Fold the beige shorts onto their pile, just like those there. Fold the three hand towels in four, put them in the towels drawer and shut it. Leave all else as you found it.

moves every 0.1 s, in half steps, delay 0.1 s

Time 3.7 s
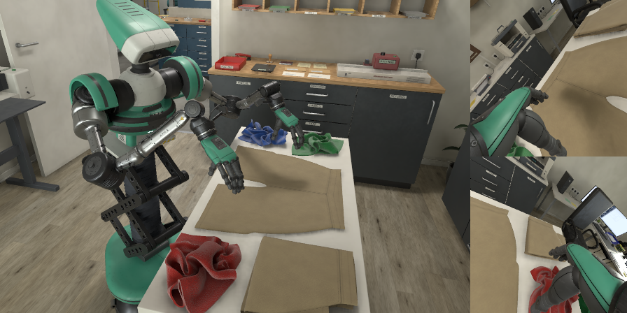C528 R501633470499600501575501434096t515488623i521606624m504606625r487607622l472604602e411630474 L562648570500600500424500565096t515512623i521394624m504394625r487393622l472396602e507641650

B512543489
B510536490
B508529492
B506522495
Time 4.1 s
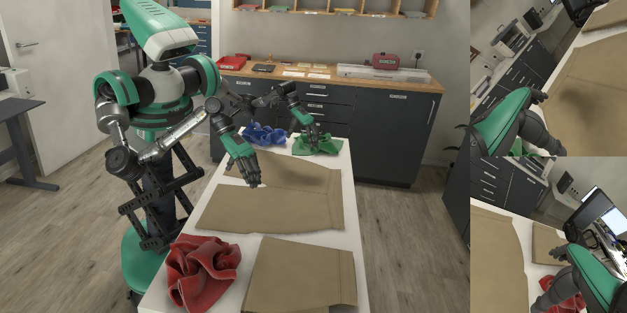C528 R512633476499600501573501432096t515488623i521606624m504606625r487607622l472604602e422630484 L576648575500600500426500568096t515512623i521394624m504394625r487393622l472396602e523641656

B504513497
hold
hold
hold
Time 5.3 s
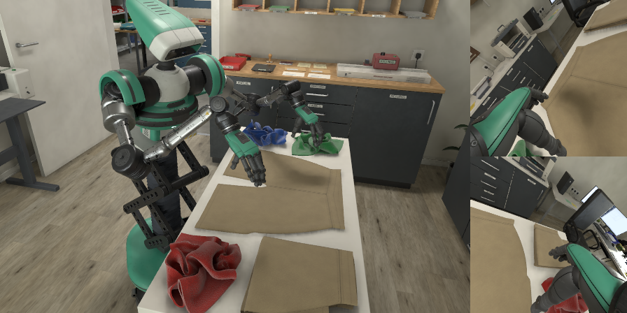C528 R513633478499600501574501433095t515492624i521601625m504602625r488602622l472602604e424630485 L579648575500600501427500568096t515508624i521399625m504398625r488397622l472398604e526641657

R498498530499486498500t500512500i500488500m500488500r500488500 L511498495501508497500t500488500i500512500m500512500r500512500
R497500543497482499500t500511500i500489500m500488500r500488500l501495502 L515496493500510496500t500489500i500511500m500512500r500512500l501505502
R494502554497476499500t500512500i500489500m500488500r500488500l501493503 L518498491500512496500t500488500i500511500m500512500r500512500l501507503
R493504564499470498500t500513500i500489500m500488500r500488500l500488503 L520500490501514494500t500487500i500511500m500512500r500512500l500512503
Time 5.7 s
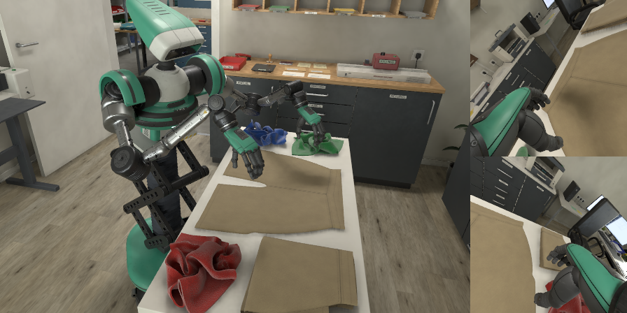C528 R513633487501600499583499444064t515507624i521586626m504586625r488586622l473593607e423632486 L582648574503600501432501574064t515493624i521414626m504414625r488414622l473407607e527640656

R493506571499466498500t500504500i500499500m500499500r500495500 L522498490500516493500t500496500i500501500m500501500r500505500
R494508575497466499500t501513499i500494500m500497500r500496500l500491500 L524498489500518493500t501487499i500506500m500503500r500504500l500509500
R495508577496466498500t500502500m500496500r500497500l500499499 L524498489500518493500t500498500m500504500r500503500l500501499
R496510579498464497500t500502500l500497500 L524498489500518493500t500498500l500503500
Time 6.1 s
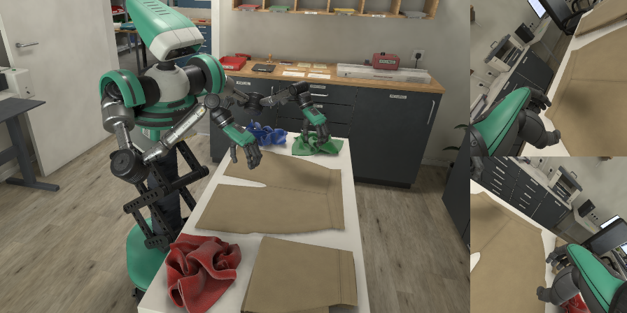C528 R512635503503600497594496466045t516519624i521578626m504580625r488579622l472581609e422635487 L587648571508600501443504582045t516481624i521422626m504420625r488421622l472419609e529639654

R496512579499464498500t500507499i500496499l500498500 L522498490500518493500t500493499i500504499l500502500
R496512579497464499500t500499500i500500499 L521500489500518493500t499501500i500500499
R497514580497464499500i500501500 L521500489500518493500i500499500
R500514581498466497500 L522498490500518493500
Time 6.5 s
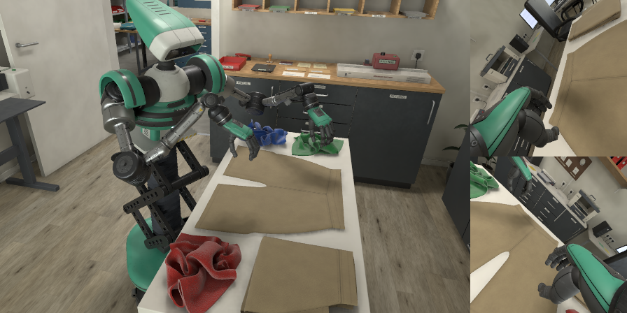C528 R511638520505600496600495493043t515518624i521576625m504577625r488577622l472579609e423638490 L592648569513599500455506589044t515482624i521424625m504423625r488422622l472421609e531638651

R500514581498466497500 L521498491500518493500
R500516581498464497500 L521498491500518493500
R500520581497464499500 L521500491500518493500
R501520580497464499500 L519500493500518493500
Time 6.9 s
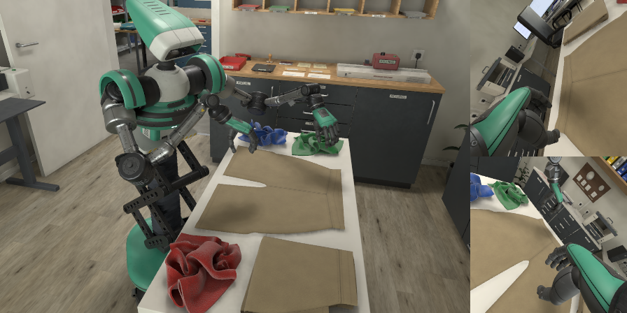C528 R511641537508600495598493519046t515517624i521577625m504577625r488577622l472579609e426641493 L597648567518598498468507594046t515483624i521423625m504423625r488422622l472421609e533636649

R503518582498464497500 L520498494500518493500
R503520582498466497500 L520498494500518493500
R504520583498466497500 L517500494500518493500
R505522582499464498500 L517500494500518493500
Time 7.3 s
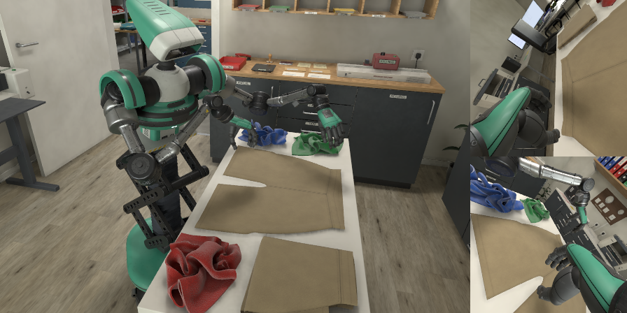C528 R512646555511599495589492544046t515517624i521577625m504577625r488577622l472579609e431643498 L601648565522597496481509598046t515483624i521423625m504423625r488422622l472421609e535635646

R505522582497464499500 L518500495500518493500
R505522582496466498500 L518502495501518494500
R506522584496466498500 L516508495503518493500
R509526584496464498500 L516516495503518491500
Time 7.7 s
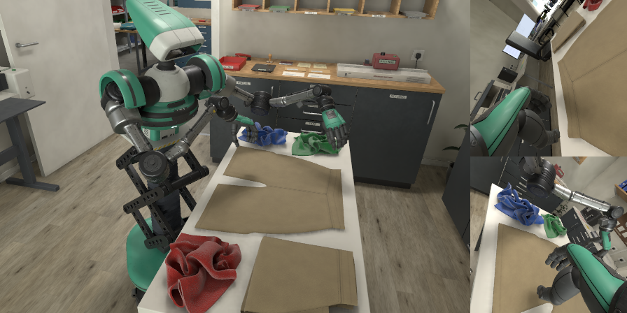C528 R514651573513599496575493566046t515517624i521577625m504577625r488577622l472579609e439644505 L605649564526596494495508600046t515483624i521423625m504423625r488422622l472421609e536634642

R509532584496464498500 L516526495503518491500
R509536584496466500500 L514536496505516492500
R510540586496466500500e540482533 L514544496503516493500
R511542588496466498500e549458521 L514550496503518493500
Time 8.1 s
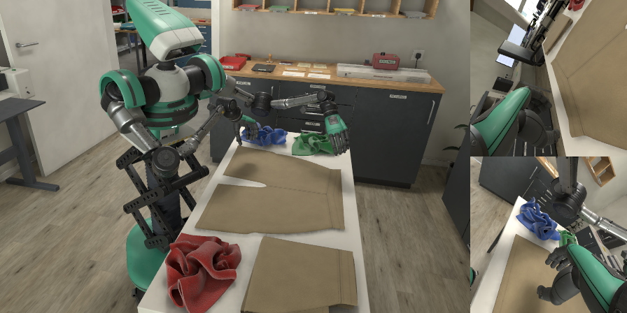C528 R516658592514599496555496584046t515517624i521577625m504577625r488577622l472579609e447642513 L609656563531595493508505600046t515483624i521423625m504423625r488422622l472421609e537635639

R510544586496466498500e554444518 L512552497505516492500
R511542576496470500500e553444523 L511550498505514492500
R510538567497474499500e544452531 L509544496503514493500
R509530554499478498500e531474533 L508536497501512494500
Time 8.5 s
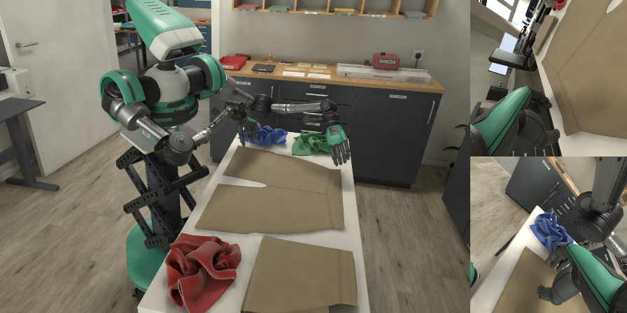C528 R518668609516599495534499594046t515517624i521577625m504577625r488577622l472579609e458631518 L612667562535593491520501598046t515483624i521423625m504423625r488422622l472421609e536636636

R507522541499484498500 L504526500502508496500
R504516528499490498500 L502518499
R502508518500494500500 L503508498501502497500
R500502507500496500500
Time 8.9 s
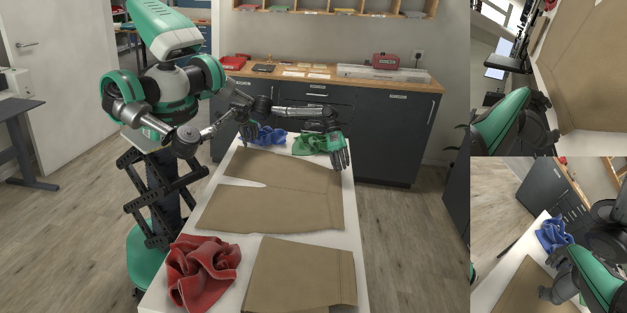C528 R519671616517598496525500597046t515517624i521577625m504577625r488577622l472579609e461630524 L613671562536593491524500597046t515483624i521423625m504423625r488422622l472421609e536637635

hold
R500500500
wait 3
R499506498 L497506499498500501500
R498514497 L496514498
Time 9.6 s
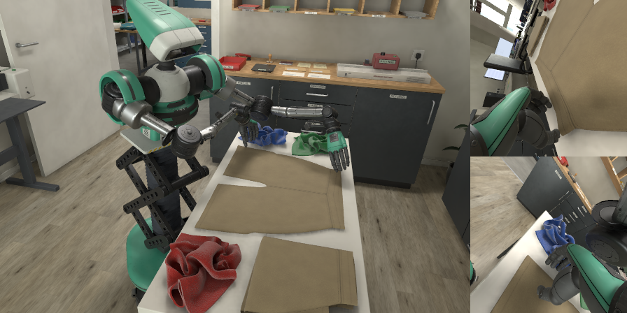C528 R519672616517598496524500597046t515517624i521577625m504577625r488577622l472579609e461630524 L613672562537593491524500597046t515483624i521423625m504423625r488422622l472421609e536637635

R498522494498500501500 L495522496498500501500
R498526494 L495526496496500500500
R498526494498500501500 L495528496
R498526494497500499500 L495526496
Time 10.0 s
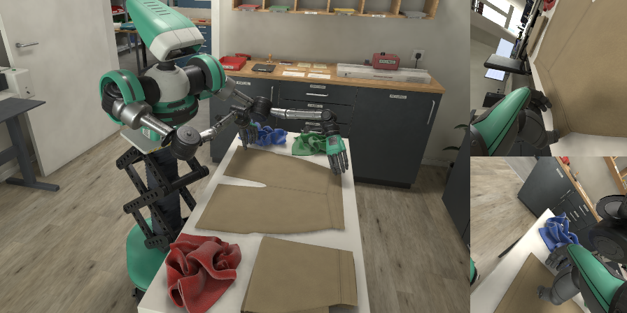C528 R519677615516599495524501597046t515517624i521577625m504577625r488577622l472579609e460632524 L612677561536593489524503597046t515483624i521423625m504423625r488422622l472421609e535640635

R500522496 L495522496498500501500
R498518497498500501500 L496518498497500502500
R498514497 L497514499
Lt502499500
